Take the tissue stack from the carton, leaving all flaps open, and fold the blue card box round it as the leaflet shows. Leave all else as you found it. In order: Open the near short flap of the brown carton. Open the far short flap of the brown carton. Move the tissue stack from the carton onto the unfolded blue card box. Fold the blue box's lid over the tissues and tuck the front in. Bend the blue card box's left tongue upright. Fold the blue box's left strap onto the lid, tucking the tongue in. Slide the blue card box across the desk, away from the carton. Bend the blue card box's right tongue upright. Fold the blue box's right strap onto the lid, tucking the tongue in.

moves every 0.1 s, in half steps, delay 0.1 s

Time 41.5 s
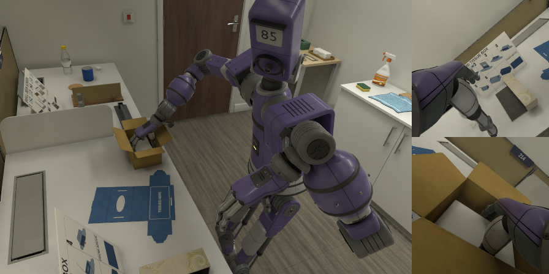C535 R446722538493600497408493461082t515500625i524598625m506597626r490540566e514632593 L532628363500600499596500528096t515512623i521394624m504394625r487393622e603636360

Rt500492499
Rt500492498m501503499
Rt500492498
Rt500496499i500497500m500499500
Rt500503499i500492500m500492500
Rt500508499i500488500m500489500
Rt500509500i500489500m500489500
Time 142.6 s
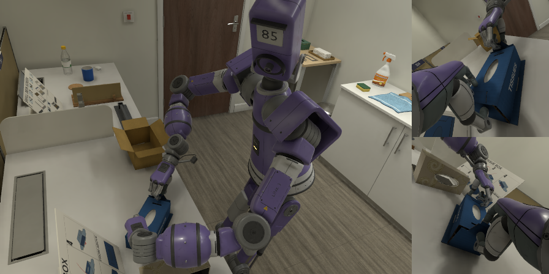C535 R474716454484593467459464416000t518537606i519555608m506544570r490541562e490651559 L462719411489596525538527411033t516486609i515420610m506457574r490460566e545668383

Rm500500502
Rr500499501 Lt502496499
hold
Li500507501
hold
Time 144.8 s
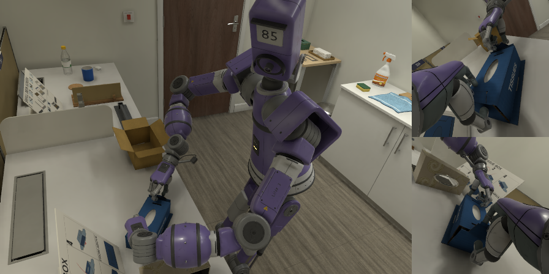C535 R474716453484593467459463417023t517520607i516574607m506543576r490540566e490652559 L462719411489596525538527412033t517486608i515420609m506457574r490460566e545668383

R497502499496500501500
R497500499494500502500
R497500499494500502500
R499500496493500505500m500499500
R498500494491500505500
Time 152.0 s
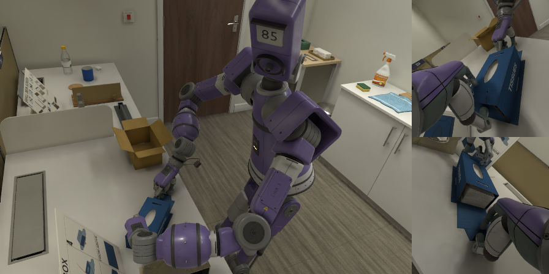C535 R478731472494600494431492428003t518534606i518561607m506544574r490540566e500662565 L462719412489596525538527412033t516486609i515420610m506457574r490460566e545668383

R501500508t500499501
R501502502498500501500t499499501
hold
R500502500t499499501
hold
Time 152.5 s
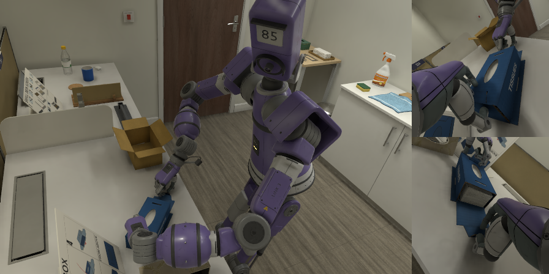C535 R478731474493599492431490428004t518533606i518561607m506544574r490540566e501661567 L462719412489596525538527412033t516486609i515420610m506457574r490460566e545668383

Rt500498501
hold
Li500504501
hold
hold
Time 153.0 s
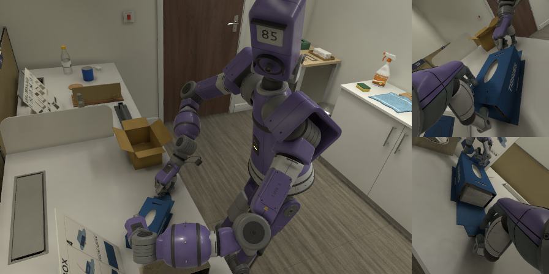C535 R478731474493599492431490428005t517533606i518561607m506544574r490540566e501661567 L462719412489596525538527412033t516486609i515420610m506457574r490460566e545668383

hold
R498504505496498506500 Lt501498500
R495506508489496510500e515500518
R494508507487498511500
R494510502489500510500t499500501
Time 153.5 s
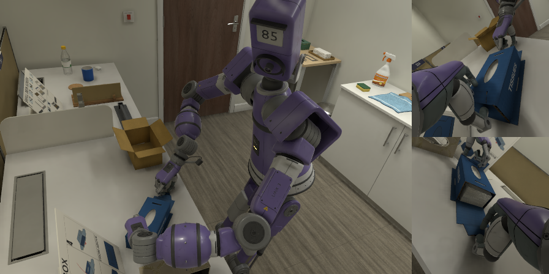C535 R477731475489599487433483428005t518532606i518561607m506544574r490540566e504661570 L462719412489596525538527412033t516486609i515420610m506457574r490460566e545668383

R496508500
hold
Rt500501499
hold
hold
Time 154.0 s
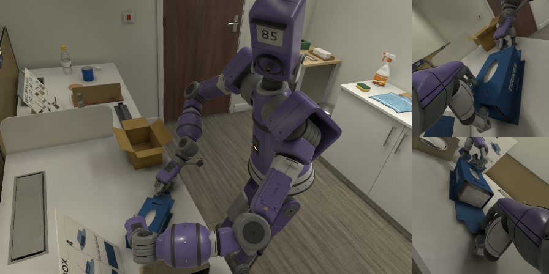C535 R477732475485598484433478429005t517532607i518561607m506544574r490540566e505663571 L462719412489596525538527412033t516486609i515420610m506457574r490460566e545668383

hold
R499502498511500490500
R497502497522500479500 Lt501499499
R497498497526500478500
R499498496524498478500
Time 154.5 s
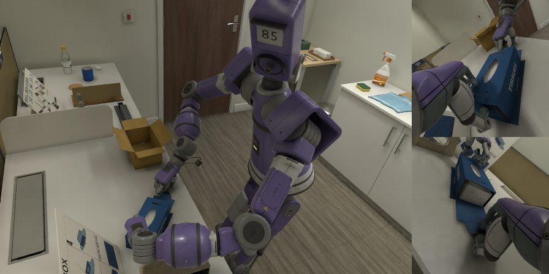C535 R477733475492599491432488428005t517533606i518561607m506544574r490540566e501661568 L462719412489596525538527412033t516486609i515420610m506457574r490460566e545668383

R500498494515498484500
R498498494508500493500
R497498492502500499500
R497500491499500503500
R497502491495500504500 Lt501499500
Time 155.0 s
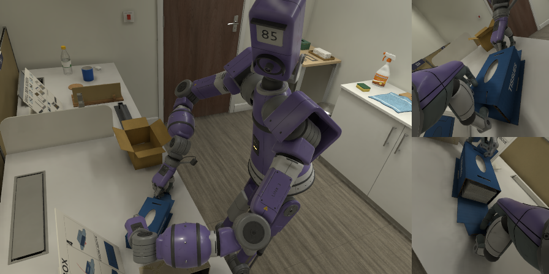C535 R477732474503600503432505427005t517533606i518561607m506544574r490540566e495658562 L462719412489596525538527412033t516486608i515420610m506457574r490460566e545668383

R497502491491500505500
R497504491489500510500t501501500
R497506491486500514500 Li500503501
R500508494489500510500t501502500
R499508498493500505500
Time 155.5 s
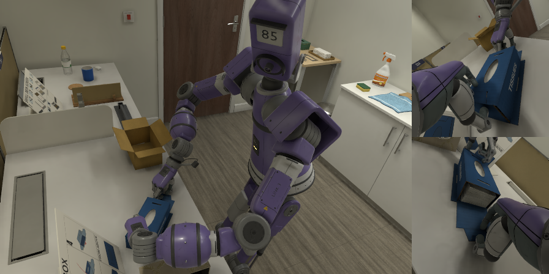C535 R476733471495600494432492427005t517533606i518561607m506544574r490540566e499662564 L462719412489596525538527412033t516486609i515420610m506457574r490460566e545668383

hold
Re495498498
R498502501505502496500
R499500503510502492500
R500498504511500490500
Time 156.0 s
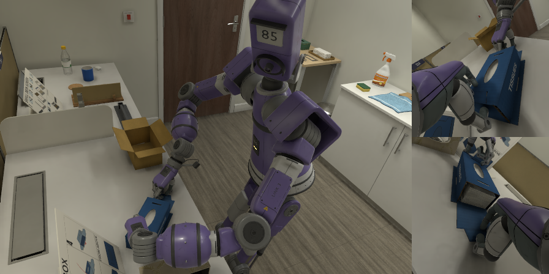C535 R476733472495600494432492427003t518534606i518561607m506544574r490540566e498661564 L462719412489596525538527412033t516486609i515420610m506457574r490460566e545669383

R501498508513500489500
R502498510511500490500t500499501
R502500510508500493500
R502502512t500498501
R502502512500500500500t500499500
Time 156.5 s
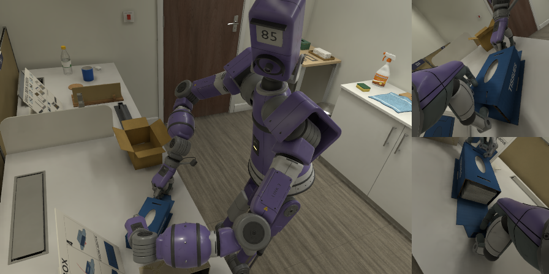C535 R477732474503600503432504427004t518534607i518561607m506544574r490540566e495658562 L462719412489596525538527412033t516486609i515420610m506457574r490460566e545668383

R503500508499500503500
R501500502
hold
hold
hold
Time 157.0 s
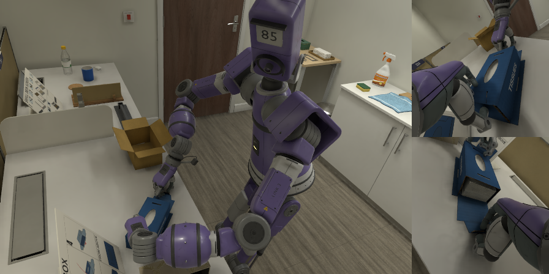C535 R478732476502600503432504427005t518533607i518561607m506544574r490540566e496658564 L462719412489596525538527412033t516486609i515420610m506457574r490460566e545668383

hold
R497502499488500509500
R496500500477500519500 Li500502501
R496500500475500524500
R499500496476500522500
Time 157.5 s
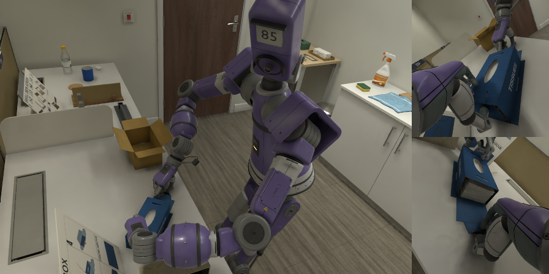C535 R477732475493599493432490427005t518533607i518561607m506544574r490540566e502661568 L462719412489596525538527412033t516486609i515420610m506457574r490460566e545668383

R500500494486500514500
R499500492
R497498491503500497500
R497496492508498493500t500501499
R497488491508492493500
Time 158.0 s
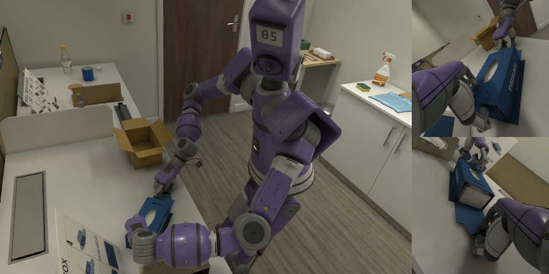C535 R476732474486598485433480429005t517532607i518561607m506544574r490540566e504663569 L462719412489596525538527412033t516486609i515420609m506457574r490460566e545668383

R497480486506484493500
R498472482503478497500e467462493
R497466480498474501500
R495462476494472502500t502503499
R497462474494472502500t501502499 Lt500499500
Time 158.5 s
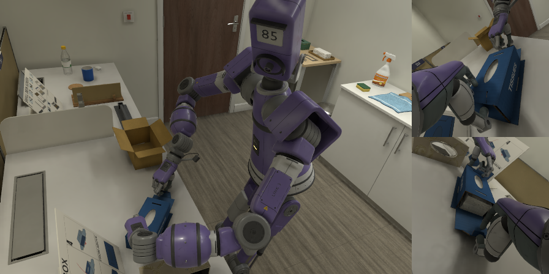C535 R476725470491599486447484417005t517532606i518561607m506544574r490540566e496654567 L462719411489596525538527412033t516486609i515420609m506457574r490460566e545668383

R493464470492480503500 Li500502502
R492468467492488503500 Lt500499500
R491474465494494502500t501501500 Lt501500500
R491478463 Lt501500500
R487480460
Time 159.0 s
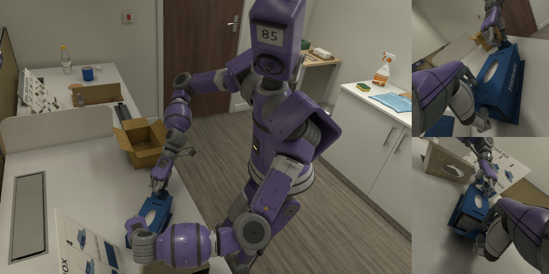C535 R474716461491597480459478412003t518534606i518561607m506544574r490540566e491650563 L462719412489596525538527412033t516486609i515420610m506457574r490460566e545668383

R486484456
R488492455t500500501
R489498457 Lt500500499
R490500461
R489498466t500499500
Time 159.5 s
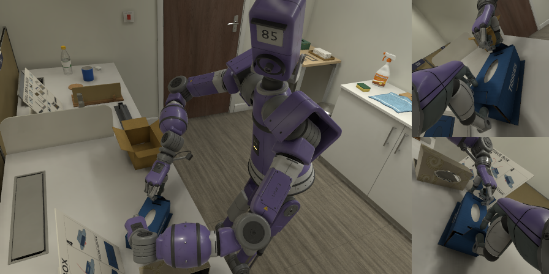C535 R471713451491597480459478412003t518534606i518561607m506544574r490540566e487651555 L462719412489596525538527412033t516486609i515420610m506457574r490460566e545668383

R493498475t499499499
R494500485 Lt500499500i500501501
R498504494t499500500
R499504503 Lt501499501
Lt501500501
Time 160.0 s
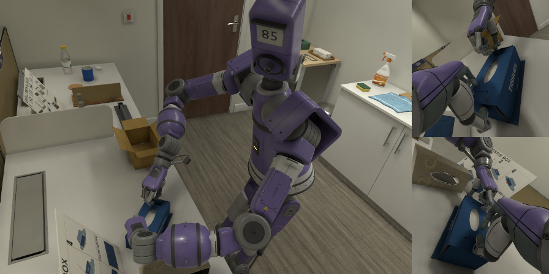C535 R470713445491597479459477412005t517533606i518561607m506544574r490540566e485652549 L462719412489596525538527412033t516486608i515420610m506457574r490460566e545668383

hold
hold
R499504498
R499508496e495498493
R499508496498500501500 Li500501502
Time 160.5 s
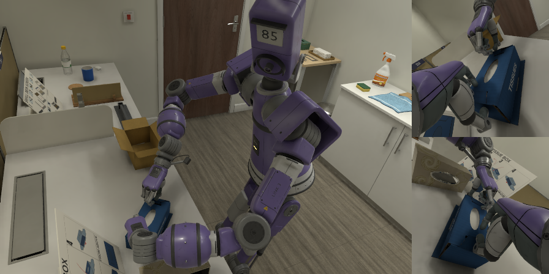C535 R470714446491597479459477412004t517533606i518561607m506544574r490540566e486652550 L462719412489596525538527412033t516486609i515420609m506457574r490460566e545668383

R499506496t501499501
R499504498498500501500
hold
R498502501
hold
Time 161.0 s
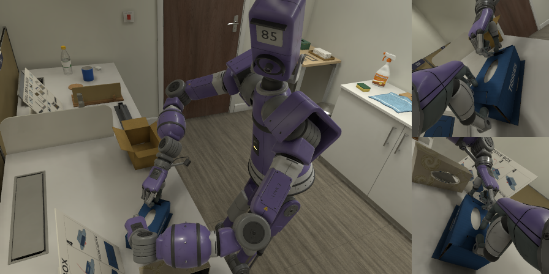C535 R470715445490597478459476412004t518533607i518561607m506544574r490540566e486652549 L462719412489596525538527412033t516486609i515420610m506457574r490460566e545668383

hold
R499504498 Lt500500499i500500501
R499506496
R499508496504500499500
R499508498508500497500 Li500500502
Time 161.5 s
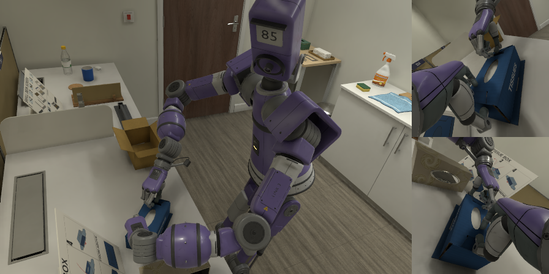C535 R470715445490597478459476412004t518533607i518561607m506544574r490540566e486653549 L462719412489596525538527412033t516486608i515420609m506457574r490460566e545669383

R499508496508500497500
R499508496509500495500t499499500 Lt499500500
R497510499511500494500
R497510499511500496500
R497508499508500497500
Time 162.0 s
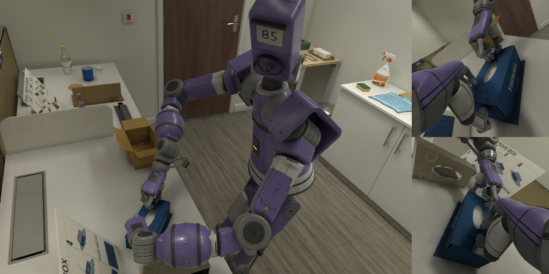C535 R470717444494599487458486410004t517533605i518561607m506544574r490540566e483649544 L462719412489596525538527412033t515486608i515420609m506457574r490460566e545668383

hold
Rt500499502
hold
R498504501t500495503i499503500
R498492501t499489503i498509500
R501476502t498481504i498514500 L503510501
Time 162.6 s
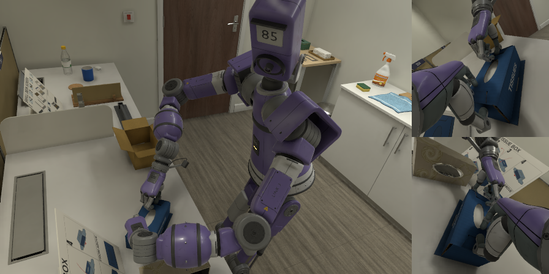C535 R470717444495599489458488410006t517532606i518563608m506544574r490540566e482648543 L462719412489596525538527412033t515486608i515420609m506457574r490460566e545669383

R508454510500504500500t496477505i497517504 L502500499
R516442520502508499500t497483509i498517512 L501484497497498499500i500500502
R531444533503516497500t499488513i499518517 L501462497497494497500
R543448546503524497500t502488512i500514513e507484536 L504442494495490498500i500500499
R551452552505528496500t502485507i500516505 L514432491492484495500
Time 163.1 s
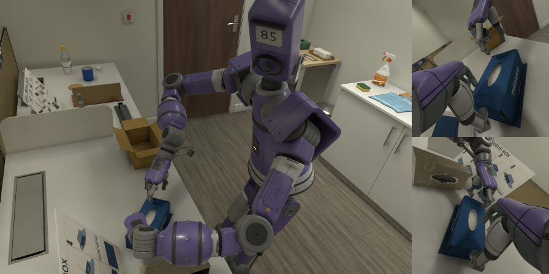C535 R476703451495600491448490415050t514503622i515593625m506544574r490540566e482643551 L463711411489597522542524413033t515486608i515420611m506457574r490460566e547666379

R551454552506528498500t502486501i500513499 L526428488488480492500
R544462545506524498500t500492499 L531428486486478490500i500500499
R538468539505520496500t499495499 L531430486486478490500
R525476527503514497500 L526438488488482492500
R514486516502508499500 L522452490490486491500
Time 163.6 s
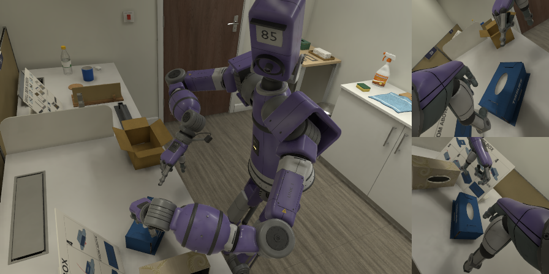C535 R486693462496600495432494427071t515489623i515606624m506544574r490540566e484642556 L470694407493599509559511420033t515486608i515420610m506457574r490460566e555659370

R507494508502504499500 L514466493493488494500
L509478497496492495500
L504490499
hold
L500502500500500500500
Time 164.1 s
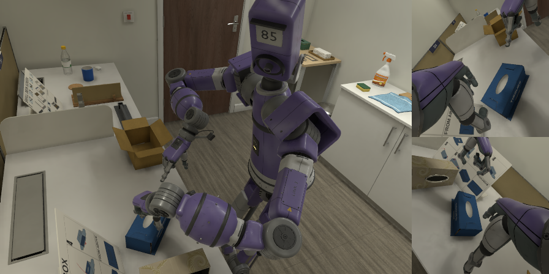C535 R488692464496600496430495429072t515488623i515606624m506544574r490540566e484642556 L473687406497600504565505424033t515486608i515420610m506457574r490460566e557655367

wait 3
R502502499
hold
R502500499
hold
L500500500
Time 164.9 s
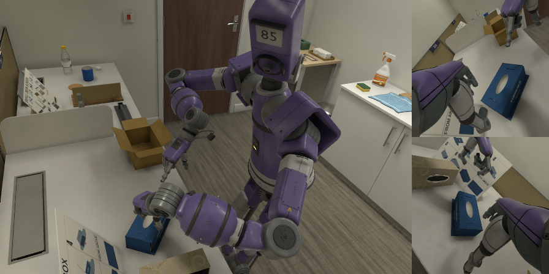C535 R488692464496600496430495429072t515488623i515606624m506544574r490540566e484642556 L473687406497600504565505424033t515486608i515420610m506457574r490460566e557655367

hold
hold
hold
hold
hold
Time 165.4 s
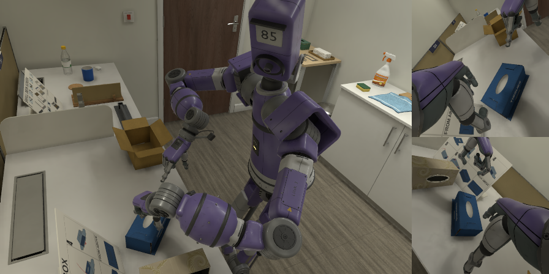C535 R488692464496600496430495429072t515488623i515606624m506544574r490540566e484642556 L473687406497600504565505424033t515486608i515420610m506457574r490460566e557655367

done
